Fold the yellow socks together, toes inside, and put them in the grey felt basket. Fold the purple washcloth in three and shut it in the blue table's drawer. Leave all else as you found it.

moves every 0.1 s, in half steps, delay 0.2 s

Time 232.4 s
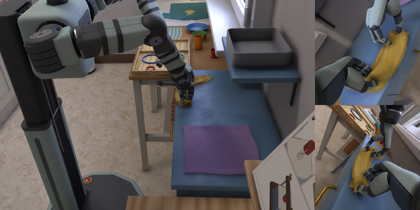C533 R521676534500600500538500593028t512519604i518560605m503560605r489560602e494573470 L525674566500600500405500531029t513482604i517440605m503440606r490440603e474571610

R499454480500510500500 L510470515500490500500t500503500e484488512
R502458458500520500500 L524476519500482500500
R502468438500528500500 L533486523500474500500
R502474424500532500500 L539494523500470500500
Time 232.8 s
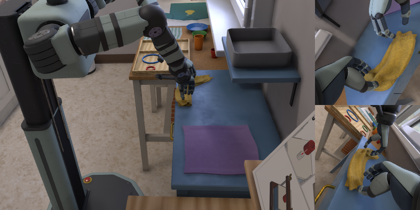C533 R521667529500600500545500589030t512518604i518561605m503561606r489561602e494564466 L527669569500600500403500524035t513484605i518436605m503436606r490436603e472569612

R503476420500534500500 L539496523500468500500
R503478420500534500500 L539496523500468498500
R503478420500536500500 L539498525502468498500
R500478421500536500500e491470446 L539498523502468500500
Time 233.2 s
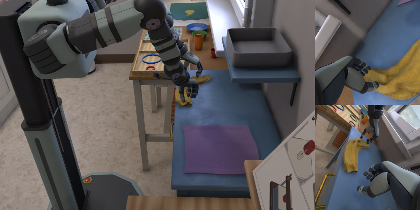C533 R522662512500600500566500575030t512518604i518561605m503561606r489561602e494555455 L537668575500600499400500500036t513485604i518436605m503436606r490436603e476568608

R501478419500534500500 L539498523500468500500
R503480416500534498500 L536500521500472498500
R504484412500534498500 L528504518500478498500
R502490407500534500500 L519508513502482500500
